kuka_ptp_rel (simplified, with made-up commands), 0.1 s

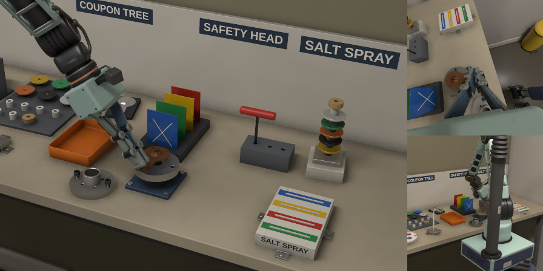R joints 22 20 4 122 -58 42 -61, 409 -285 102, 0 -57 -82, -100 0 0, 1. Torso joints 347. Base. Camera -500 -766 775, 80 30 -52, 37 -93 3

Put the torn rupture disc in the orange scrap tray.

PTP_REL {A1 -0.32, A2 -0.67, A3 0.49, A4 -0.15, A5 0.73, A6 0.68, A7 -0.83}
GRIP(0.0)
